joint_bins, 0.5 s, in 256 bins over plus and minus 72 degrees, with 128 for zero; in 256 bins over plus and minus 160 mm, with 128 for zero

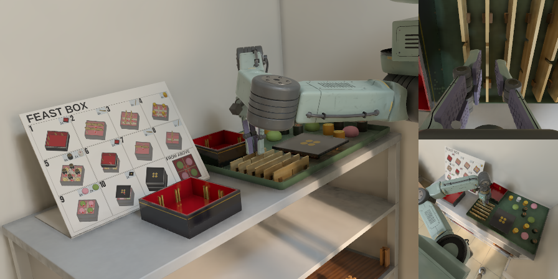R joints -76 97 79 122 -102 -96 42, 615 98 64, 0 0 -100, -100 0 0, 17. Torso joints 618. Base. Camera -222 1027 458, 71 -64 -28, -69 -72 -10

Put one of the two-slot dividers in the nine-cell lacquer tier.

128 125 133 129 133 131 128 37 128 128 128 128
